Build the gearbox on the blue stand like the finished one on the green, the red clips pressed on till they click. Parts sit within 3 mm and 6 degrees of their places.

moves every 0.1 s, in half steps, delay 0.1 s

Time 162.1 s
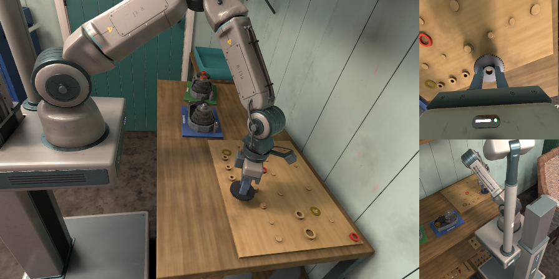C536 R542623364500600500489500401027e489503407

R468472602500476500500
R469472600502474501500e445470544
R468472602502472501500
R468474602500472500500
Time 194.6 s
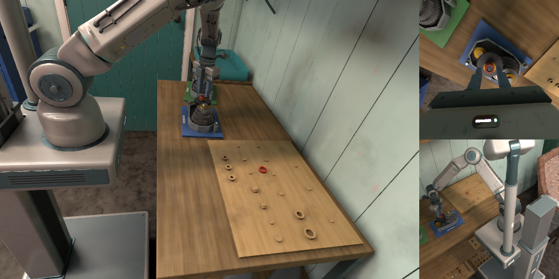C536 R510608472500600500573500432033e494505399

R498498499
R500500500500500500481
hold
hold
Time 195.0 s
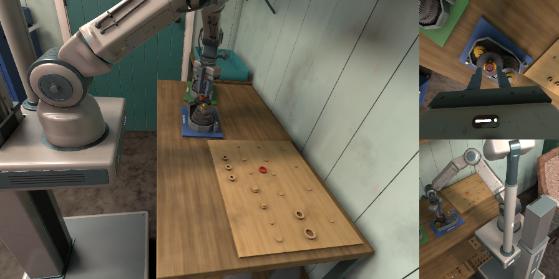C536 R510608472499600500573500432016e494505399

hold
R500502500
R500508500
R500514500
R500518500
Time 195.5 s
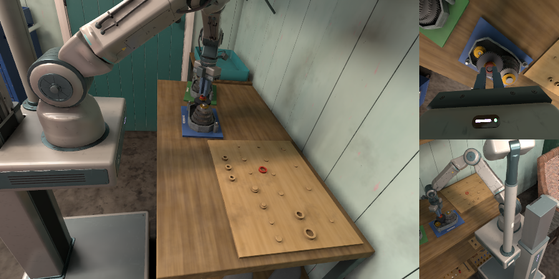C536 R510609472500600500573500432014e494505399

R499522497
R499528497
R499532497
R498532499e502508510
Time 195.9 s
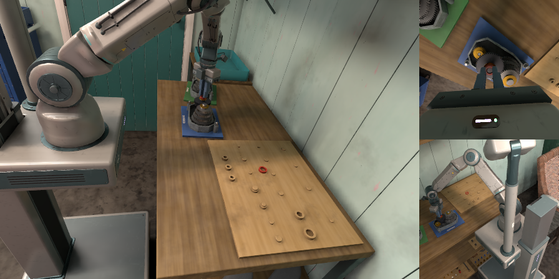C536 R510611472500600500573500432014e495506400

Re502508510
hold
R499532497499500502500
hold
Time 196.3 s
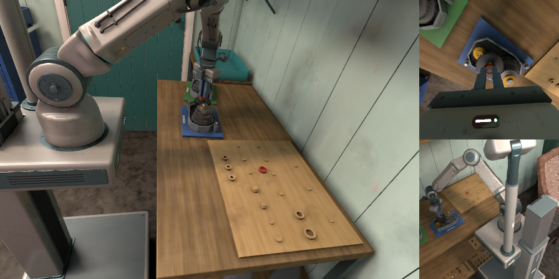C536 R510611472501600500573500432014e494505400

R501524498
R500506500
R500496500
R500494500
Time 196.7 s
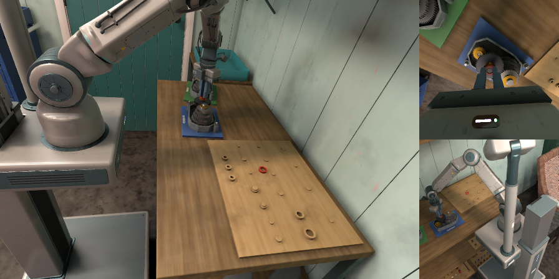C536 R510611472500600500573499432014e494505400

R500494500500500500518
hold
hold
hold
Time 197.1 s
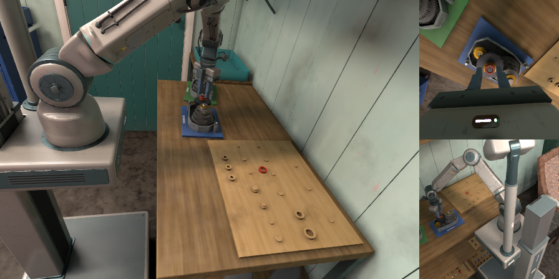C536 R510610472500600499573500432032e494505400

R501504498
R502512496
R502514496
R501508498
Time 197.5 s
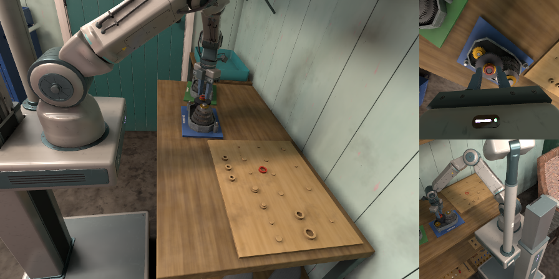C536 R510612472500600500573500432032e494506400

hold
R498502499500500500468
hold
hold
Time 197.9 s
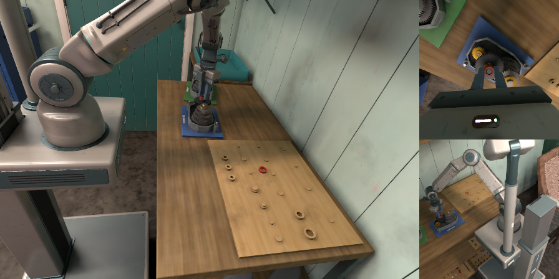C536 R510612472500600500573500432022e494506400

hold
hold
R500498500
R500496500
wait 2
R500494500502500501511
hold
R500496500500500500500
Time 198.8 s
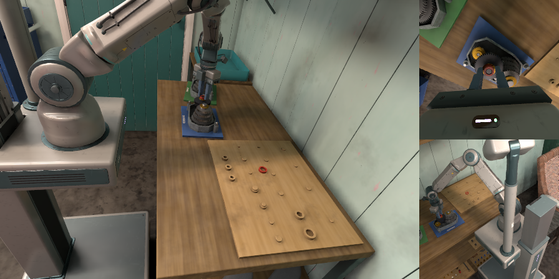C536 R510611472500600500573500432033e494506399

hold
hold
R499500497
hold
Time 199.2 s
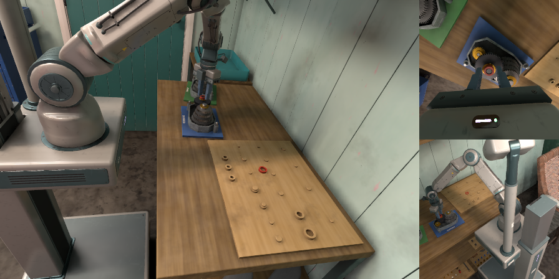C536 R510611472500600500573500432033e494506400

hold
hold
R503476497500502500500
R508450490500504500510
R521440470500508500500
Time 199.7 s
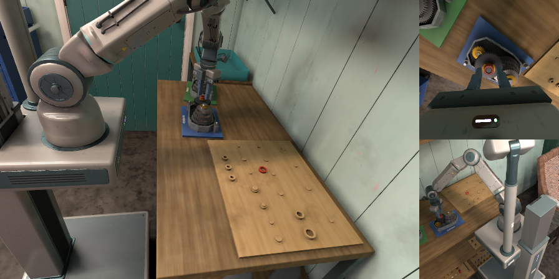C536 R510608471500600500573500431033e493503397

R537446448500514500500
R553472431500518500500
R559500421500518500500e499490450
R563522418500520500500e506500455
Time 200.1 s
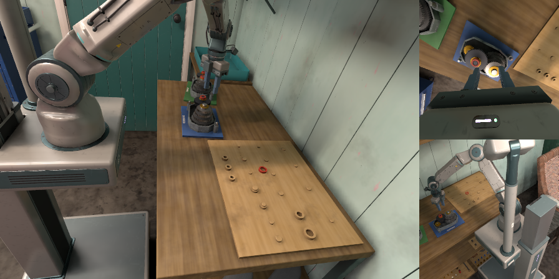C536 R517599462500600500566500425043e491499389

R562532420500522500500e511508459
R559538421500522500500
R558538423500522500500
R558538423500524500500
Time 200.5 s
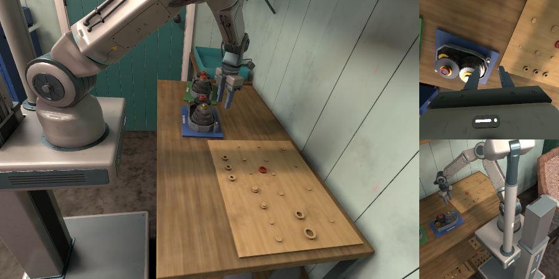C536 R532606442500600500552500415043e494501377

R559540421500524500500
R561540422500524500500
R559538421498522499500e517524470
R559538421498522499500e516524472
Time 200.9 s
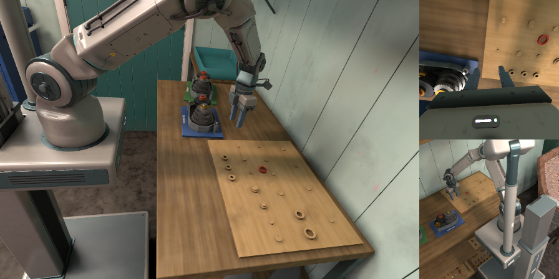C536 R545615425499600500536500407043e499507369

R558540423500522500500e518530468
R561540422501520498500
R558538423501518498500
R554536427500516500500
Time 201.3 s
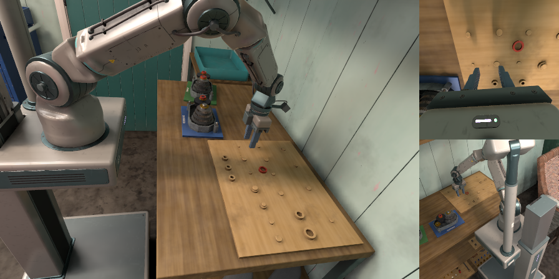C536 R556622410500600500523500403043e502512364

R549536434500514500500
R538534451498510499500
R524528469
R511516485
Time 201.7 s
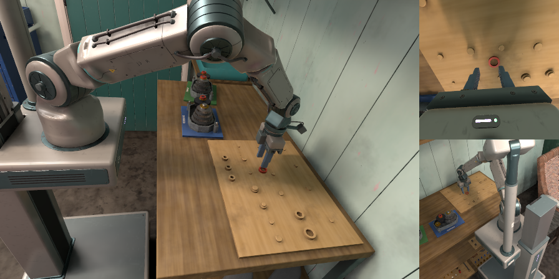C536 R567631395499600500512500401043e506523357

hold
hold
hold
hold
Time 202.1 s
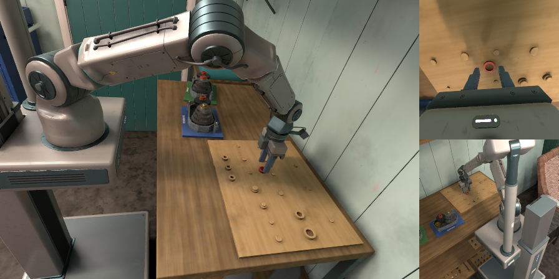C536 R568632394500600499512500401043e506523357

hold
R503512499
R504522500
R503522499502502501500
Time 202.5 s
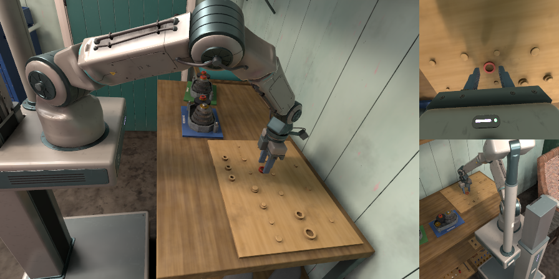C536 R568635393500600499512500401043e507525357

R500514500
R501506498501500498500
hold
hold
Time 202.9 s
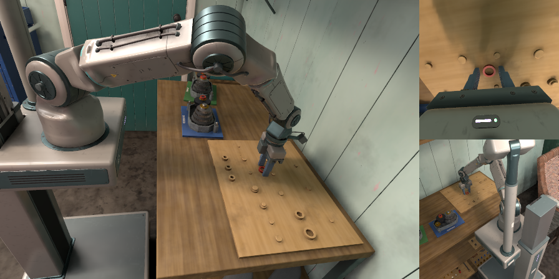C536 R568636393500600500512500401043e508526357

hold
R500500500500500500460
R499500502500500500460
R499500502500500500469
hold
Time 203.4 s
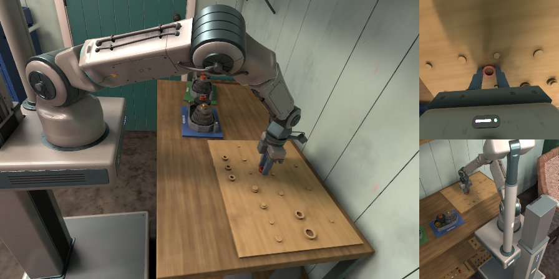C536 R568636393500600500512500401029e508526357

R498496499
R493476506e492480508
R484456517500496500500e485464511
R463448541500490500500e480452516
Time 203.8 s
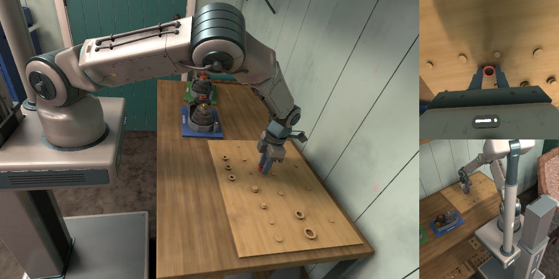C536 R568635394500600500512500401029e507524357

R445452559499484502500e478450521
R433460572499480502500e477452529
R428466578500478500500
R428466578500478500500
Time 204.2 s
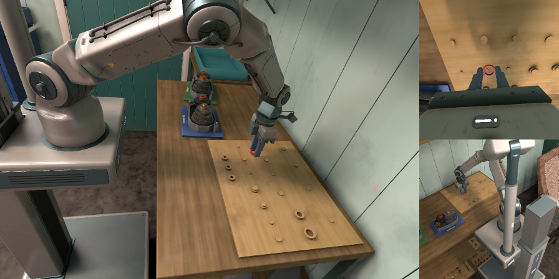C536 R555624408500600500524500403029e501511364

R429466576500476500500
R429466576500476500500
R428466578499474502500
R428466578499474502500e481472540
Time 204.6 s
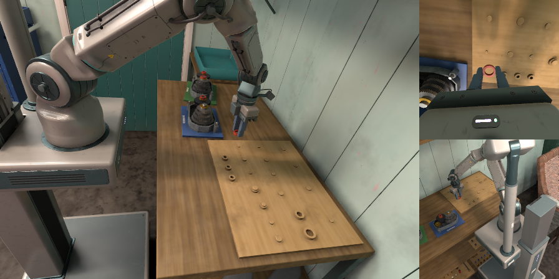C536 R540616425501600500541499409029e496504371

R430468579502476501500e480472542
R430466579502476501500
R429468576500478500500
R432472574500480500500
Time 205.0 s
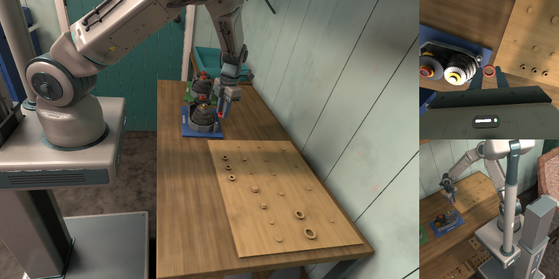C536 R525609442500600500557500418029e492498380

R437480567499484502500
R453498550499490502500
R472514531
R488514514502498501500
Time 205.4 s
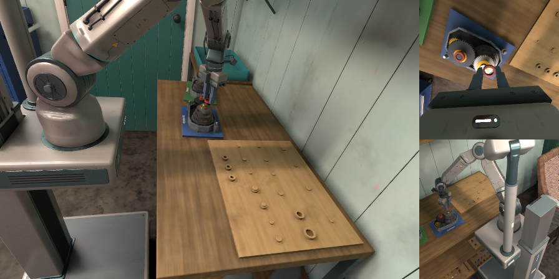C536 R513607455500600499565500424029e491498387

hold
hold
R496504498502500496500
R494508500505500493500
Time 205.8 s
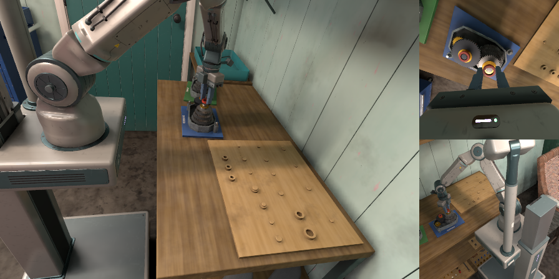C536 R512608456500600500566500425029e491498387

R494510498
R501510498501500498500
R503510499
R500510500e498500510
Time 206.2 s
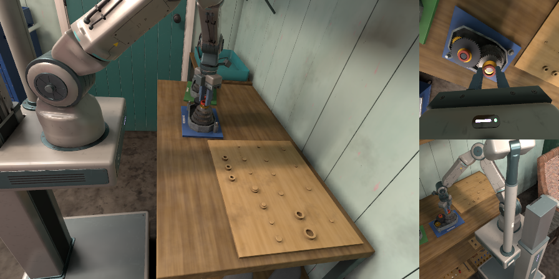C536 R511610456503600502566500425029e491498388

R498510499e497500507
R497510501
hold
R498504499
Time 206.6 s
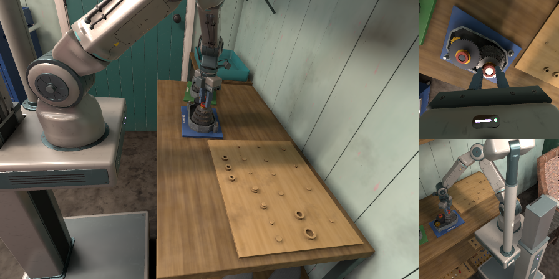C536 R512612456503600502566499425029e491498389

hold
hold
R498504499500500500510
hold
hold
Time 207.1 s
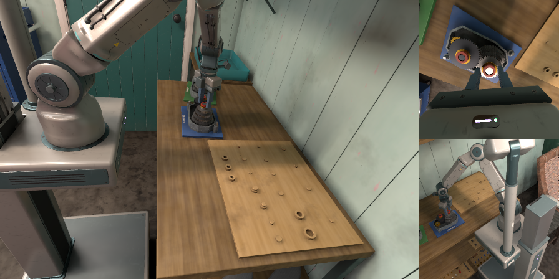C536 R511612456503600502566499425039e491498389

hold
R500494500
R500482500498500504500
R500480500
R500488500497500503500
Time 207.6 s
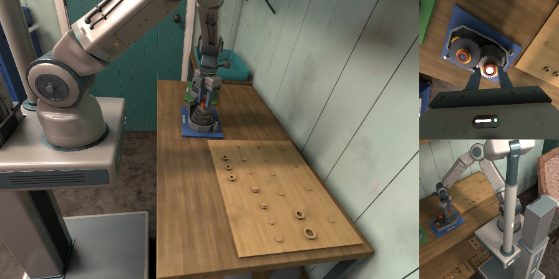C536 R511610456502600501566500425039e490498388

R500494500497500503500
R500498500
hold
hold
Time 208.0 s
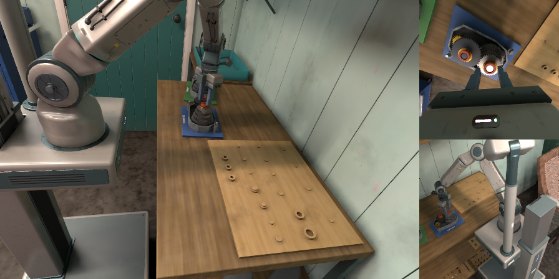C536 R511609456500600500566500425039e491498388

R500500500500500500481
hold
hold
hold
